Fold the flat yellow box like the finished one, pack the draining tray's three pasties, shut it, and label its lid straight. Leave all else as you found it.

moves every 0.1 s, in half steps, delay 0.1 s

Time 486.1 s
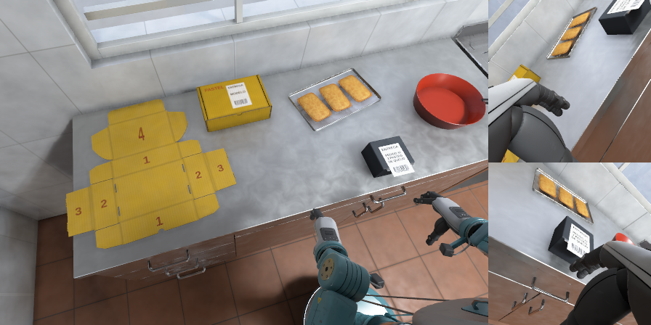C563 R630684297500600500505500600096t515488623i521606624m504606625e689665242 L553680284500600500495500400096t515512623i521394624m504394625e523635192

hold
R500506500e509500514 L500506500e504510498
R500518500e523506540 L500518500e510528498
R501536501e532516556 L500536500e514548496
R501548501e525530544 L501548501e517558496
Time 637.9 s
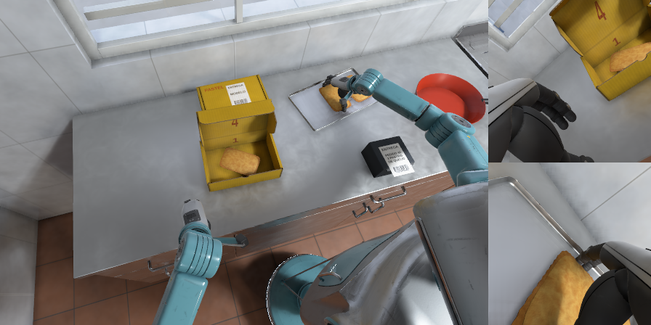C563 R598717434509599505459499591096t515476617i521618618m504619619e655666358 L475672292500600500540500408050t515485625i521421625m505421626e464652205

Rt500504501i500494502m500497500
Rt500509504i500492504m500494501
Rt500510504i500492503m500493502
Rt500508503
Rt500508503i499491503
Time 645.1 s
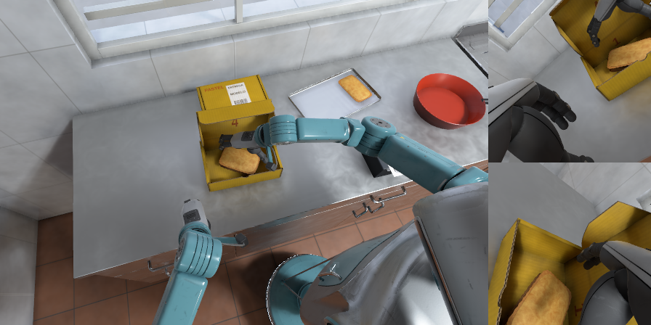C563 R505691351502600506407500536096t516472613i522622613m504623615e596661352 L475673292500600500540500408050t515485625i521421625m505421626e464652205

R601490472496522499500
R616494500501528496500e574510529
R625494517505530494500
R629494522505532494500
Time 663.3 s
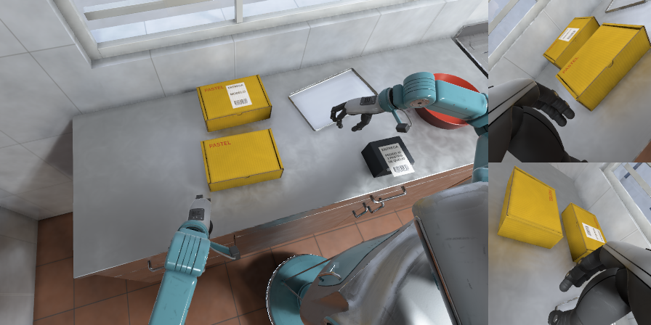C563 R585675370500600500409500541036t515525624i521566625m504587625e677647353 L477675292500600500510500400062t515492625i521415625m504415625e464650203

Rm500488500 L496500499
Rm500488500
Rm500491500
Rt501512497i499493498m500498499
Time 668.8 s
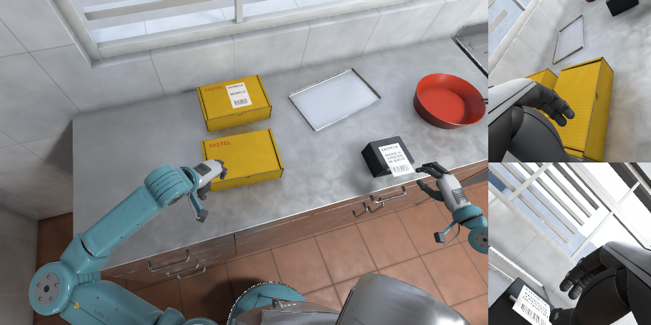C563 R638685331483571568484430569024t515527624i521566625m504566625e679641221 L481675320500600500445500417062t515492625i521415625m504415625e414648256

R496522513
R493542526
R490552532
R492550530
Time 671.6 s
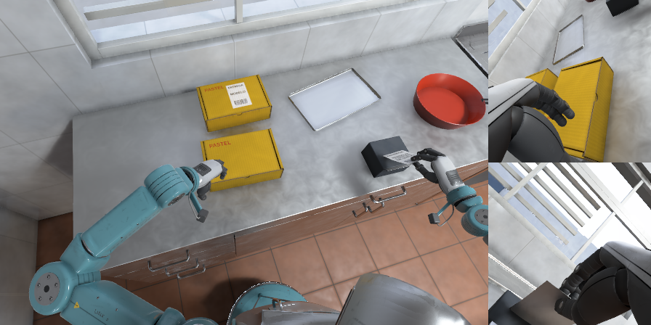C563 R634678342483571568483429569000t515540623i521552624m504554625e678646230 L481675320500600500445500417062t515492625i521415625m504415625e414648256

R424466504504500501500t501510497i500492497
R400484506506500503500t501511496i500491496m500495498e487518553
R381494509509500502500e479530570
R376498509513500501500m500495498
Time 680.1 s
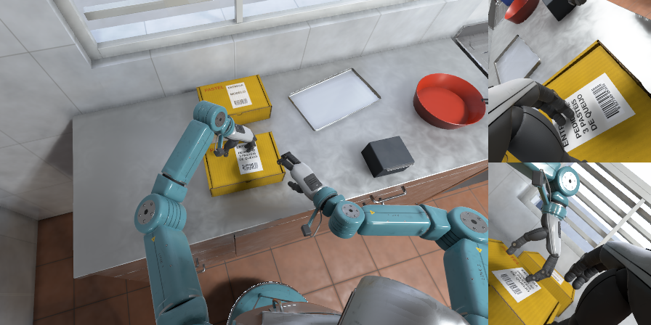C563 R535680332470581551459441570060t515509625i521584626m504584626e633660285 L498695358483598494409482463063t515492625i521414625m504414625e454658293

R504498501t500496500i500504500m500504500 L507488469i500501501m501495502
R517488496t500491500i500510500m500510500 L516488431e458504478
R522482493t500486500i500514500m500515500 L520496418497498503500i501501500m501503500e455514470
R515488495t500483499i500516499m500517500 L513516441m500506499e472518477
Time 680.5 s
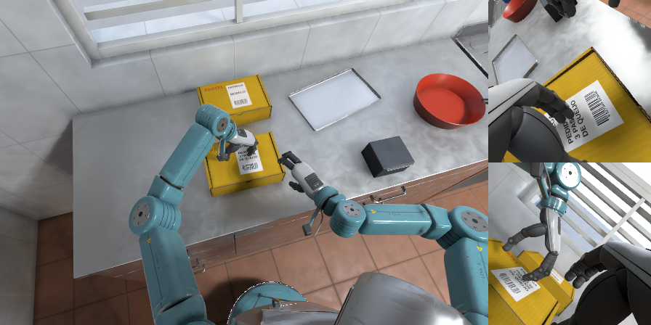C563 R536679332470581551459441570067t515506625i521588626m504588626e634660284 L500693351481598493410480461066t515492625i520414626m504408626e449659291

Rt500487498i500512498m500513499 L506524476
R500502503 L501518496
L497500497m500502500
Rm500501500 L491468495499500501500
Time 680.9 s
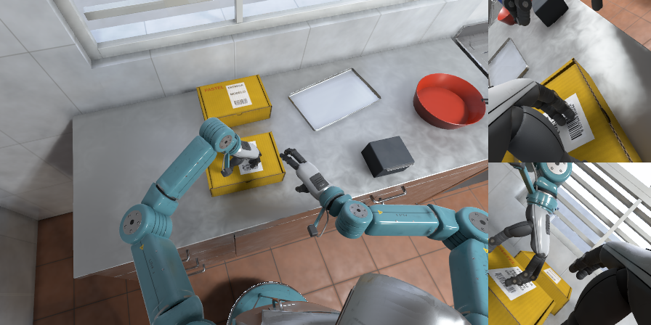C563 R538678331470581551459441570096t515489623i521604624m504605625e636658284 L502695344481598492410480460063t515492625i521415625m504414625e445661287

Ri500501500 L480440492501496499500t500505500i500494500m500495501
L460434485503486494500t501511499i500489500m500489500
L438446476504478493500t501515499i500484500m500484500
L424458471507474490500t501516499m500484500
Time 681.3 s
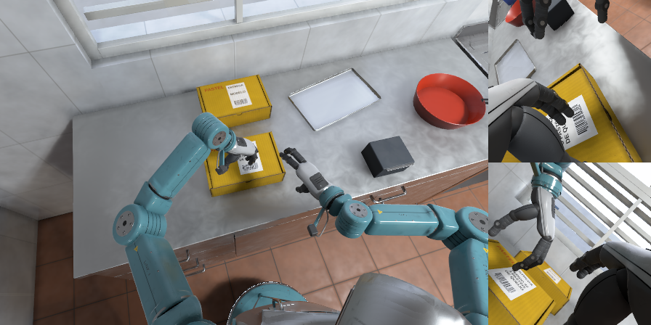C563 R538678331470581551459441570096t515488623i521606624m504606625e636658284 L498685342483598492412481456072t515496625i521409625m504410626e441658286

L419464470507470490500t500511499i500493499
L419464467505470488500i500496499
L431468472504474490500
L461484483503486494500
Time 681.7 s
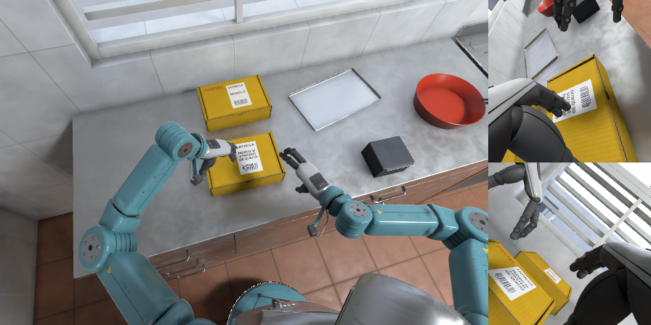C563 R538678331470581551459441570096t515488623i521606624m504606625e636658284 L480676334493600495423491437096t515512623i521396625m504394626e423654270

L488496495
hold
hold
hold
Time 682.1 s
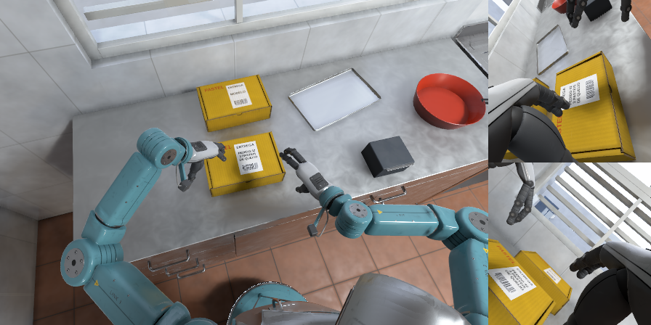C563 R538678331470581551459441570096t515488623i521606624m504606625e636659284 L477675333495600495425493434096t515512623i521394624m504394626e422653268

hold
R501500499
R501498496 L499502501
hold
R500500500
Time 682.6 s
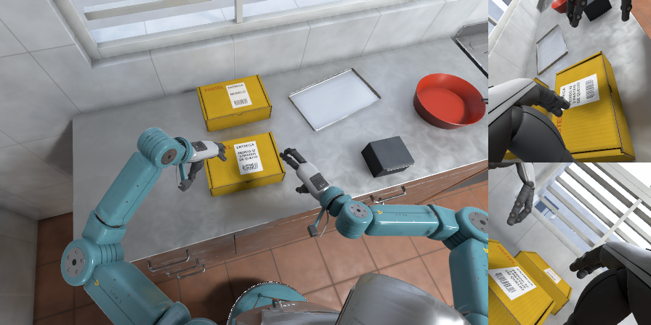C563 R538677331470581551459441570096t515488623i521606624m504606625e636658284 L477675333495600495425493434096t515512623i521394624m504394626e422653268

hold
hold
hold
hold
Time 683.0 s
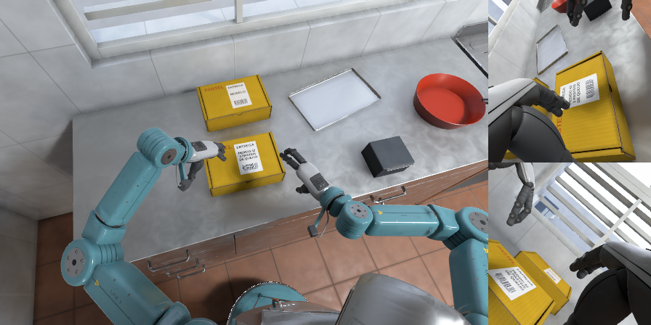C563 R538677331470581551459441570096t515488623i521606624m504606625e636658284 L477675333495600495425493434096t515512623i521394624m504394626e422654268

hold
hold
hold
hold
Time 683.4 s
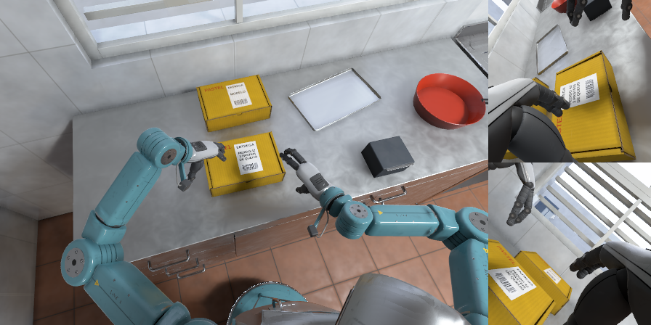C563 R538677331470581551459441570096t515488623i521606624m504606625e636659284 L477675333495600495425493434096t515512623i521394624m504394626e422654268

done
